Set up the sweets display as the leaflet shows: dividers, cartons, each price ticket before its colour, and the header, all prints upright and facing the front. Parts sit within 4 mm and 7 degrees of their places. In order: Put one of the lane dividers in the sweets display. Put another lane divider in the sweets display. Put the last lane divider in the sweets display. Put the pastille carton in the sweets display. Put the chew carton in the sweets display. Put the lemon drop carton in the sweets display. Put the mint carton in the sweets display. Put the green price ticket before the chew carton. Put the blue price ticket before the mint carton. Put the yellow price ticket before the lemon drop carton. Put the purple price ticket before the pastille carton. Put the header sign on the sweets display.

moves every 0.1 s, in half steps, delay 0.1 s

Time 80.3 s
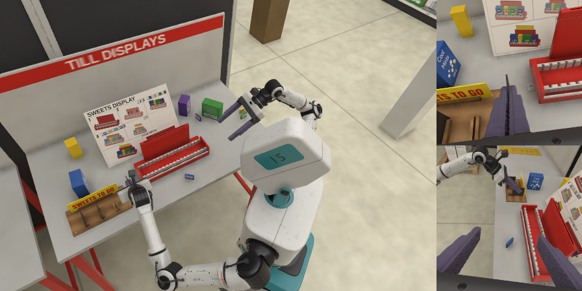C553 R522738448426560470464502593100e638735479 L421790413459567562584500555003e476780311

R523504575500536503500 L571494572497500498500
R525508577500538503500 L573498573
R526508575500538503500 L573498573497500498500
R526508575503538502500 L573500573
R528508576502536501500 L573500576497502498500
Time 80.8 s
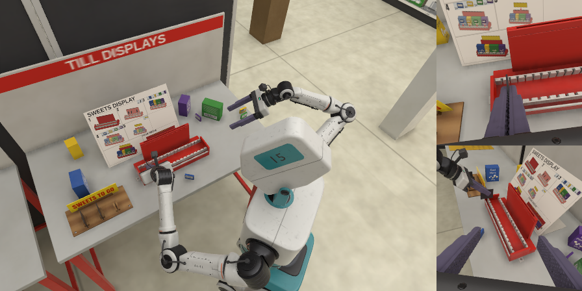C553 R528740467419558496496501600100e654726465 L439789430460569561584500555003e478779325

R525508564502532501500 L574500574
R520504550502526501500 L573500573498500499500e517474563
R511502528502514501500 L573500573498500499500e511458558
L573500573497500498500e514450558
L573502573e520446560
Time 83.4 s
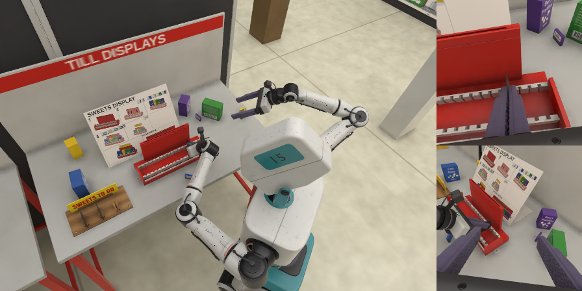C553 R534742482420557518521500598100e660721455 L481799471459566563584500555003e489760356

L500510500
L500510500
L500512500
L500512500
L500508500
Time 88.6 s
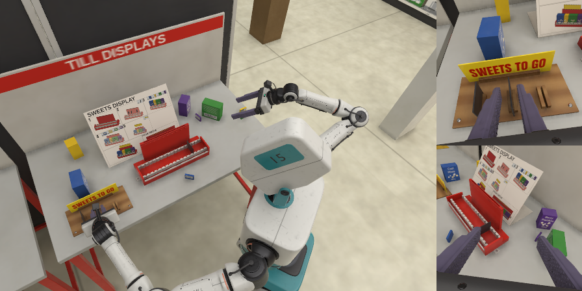C553 R534742482420557518522500598100e660721455 L389799379458564564584500554029e471759284

L488536519
L489530514
L493522510
L495512506
L498504503
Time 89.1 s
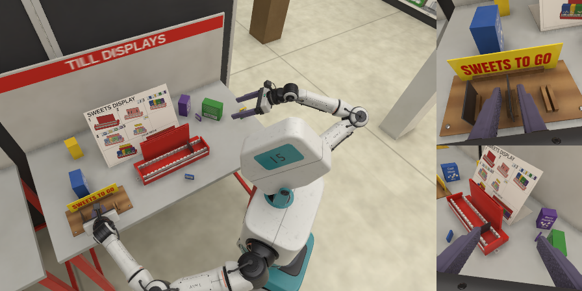C553 R534742482420557518522500598100e660721455 L386808383458564564584500554029e470762290

hold
L500500500500500500472
hold
hold
hold
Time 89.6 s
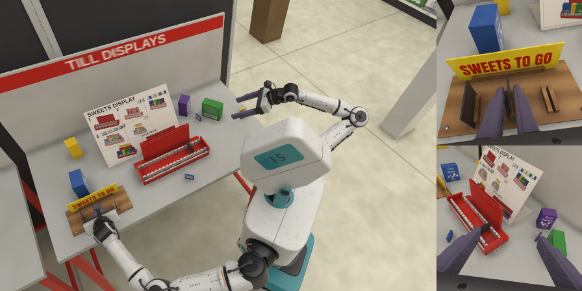C553 R534742482420557518522500598100e660721455 L386808383458564564584500554003e470762290

hold
hold
L500490500
L500476500
L502460501
L510450507
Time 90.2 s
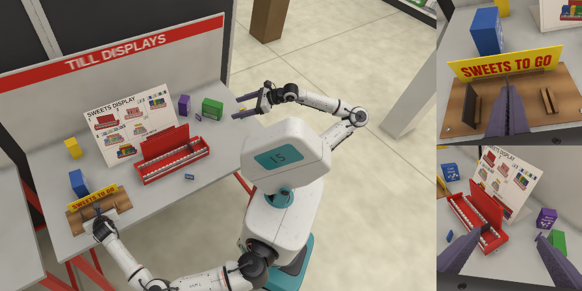C553 R534742482420557518522500598100e660721455 L386804383458564564584500554003e470760289

L530452530498500499500
L552458554497500498500
L564464568497500498500
L567470571497500498500
L568478572497500498500
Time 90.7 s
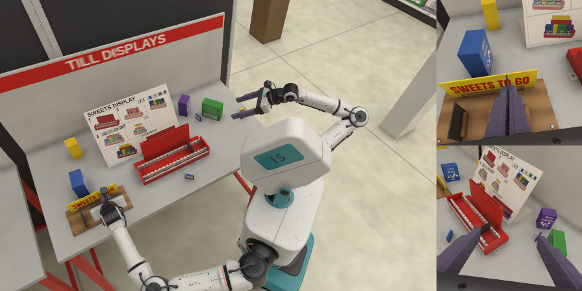C553 R534742482420557518522500598100e660721455 L398792395459566563584500555003e468754292

L570484576497502498500
L570490576
L572494574497500498500e496484545
L572498574
L572500574497500498500
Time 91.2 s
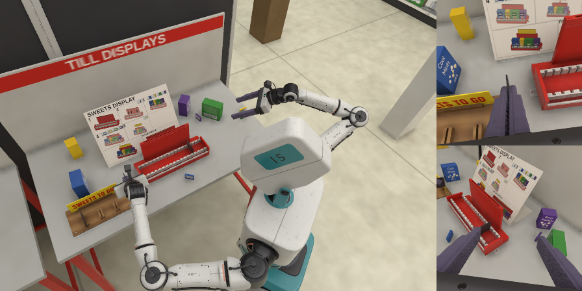C553 R534742482420557518522500598100e660721455 L418789416460569561584500554003e467751305

L572502574
L572500574497500498500
L572500574497500498500
L570500576497500498500
L572500574
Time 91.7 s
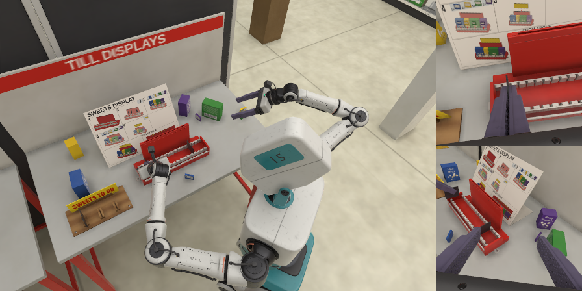C553 R534742482420557518522500598100e660721455 L438789437462571559584500554003e470750325

L570502573498500499500
L563510565498500499500
L553518555498500499500
L530524533
L510524510
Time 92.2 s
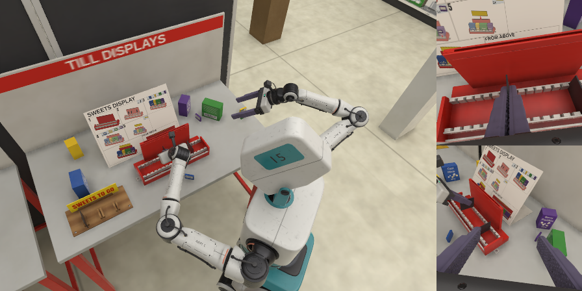C553 R534742482420557518522500598100e660721455 L455792455463573557584500555003e476750342

L500516500
hold
hold
hold
L500500500
L500504500
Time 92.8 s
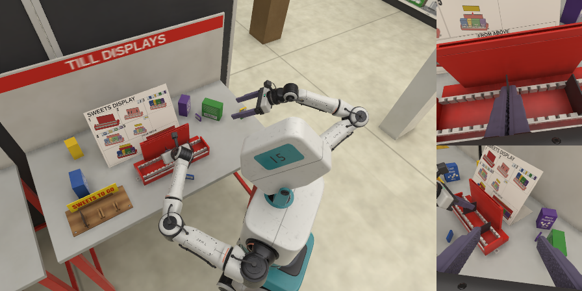C553 R534742482420557518522500598100e660721455 L455795455463573557584500555003e476752342

L502510501
L502512501498500499500
L500510500
L499508502
L496506505503500502500
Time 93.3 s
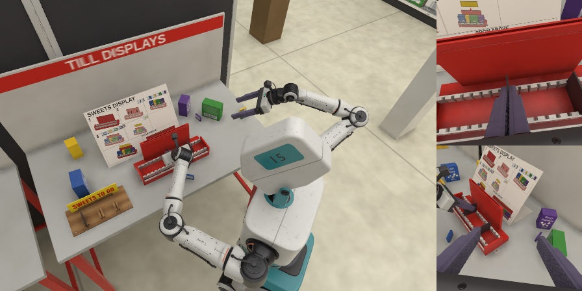C553 R534742482420557518522500598100e660721455 L455797455463573557584500555003e477752342

L499504502508500506500
L500504497511500508500
L500504497514500508500
L501506498511500506500e493512482
L501510498
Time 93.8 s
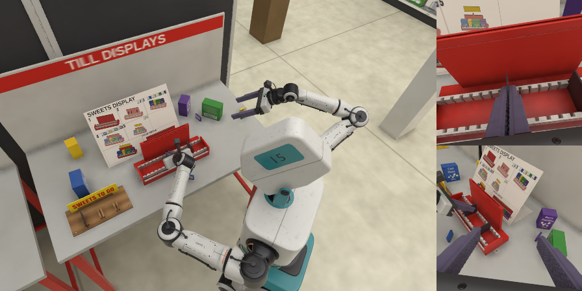C553 R534742482420557518522500598100e660721455 L455799455459565564584500555003e475756338

L500510500502500501500
L500512500
L500512500
L500510500
hold
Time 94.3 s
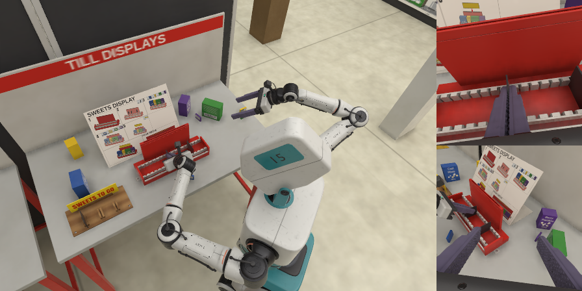C553 R534742482420557518522500598100e660721455 L455802455458564564584500555003e475758337

hold
L501500498500500500515
hold
L500500500
hold
hold
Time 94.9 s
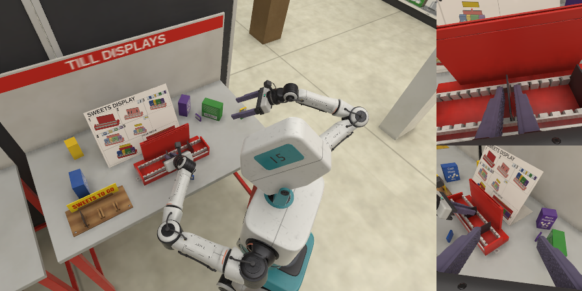C553 R534742482420557518522500598100e660721455 L455802455458564564584500555018e475758337

hold
hold
L502492497
L507480490
L513460480
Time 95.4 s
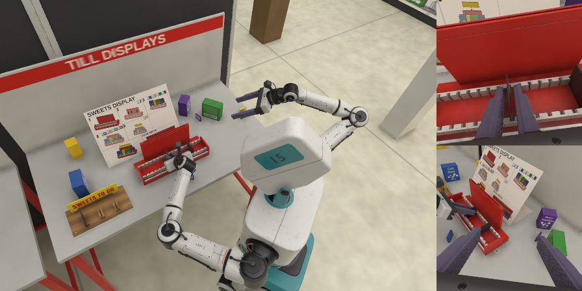C553 R534742482420557518522500598100e660721455 L456801454458564564584500555018e475757336

L511446468
L486452452
L459470434500500500511e475478433
L438486426
L427496424502500501500
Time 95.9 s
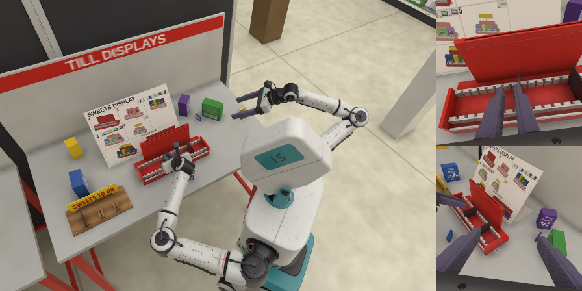C553 R534742482420557518521500598100e660721455 L452790441458564565584500555019e469752321

L424500425
L425500423502500501500
L425500423
L424500422502500501500e501490426
L422500424
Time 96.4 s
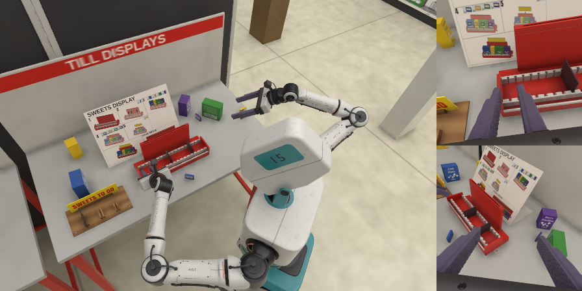C553 R534742482420557518521500598100e660721455 L430790420457562566584500555029e467752299

L424500422502500501500
L425500423502500501500
L425500423502500501500
L424500425503500502500
L422500424
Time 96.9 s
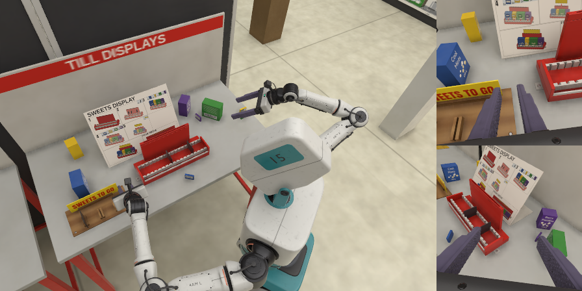C553 R534742482420557518521500598100e660721455 L411789400457561567584500554029e469752286

L424504422502500501500
L425504423502500501500
L425506423
L426510426502500501500
L428516430
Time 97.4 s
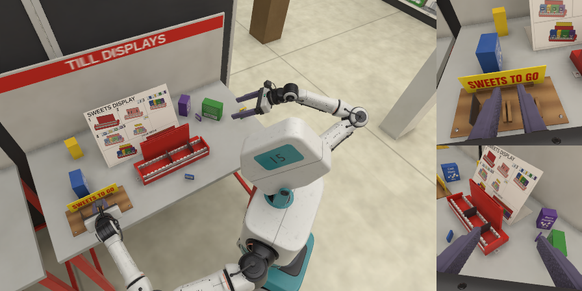C553 R534742482420557518522500598100e660721455 L388790377456559568584499554029e472755280

L435518441500500503500
L457522470
L478524496
L491514506
hold
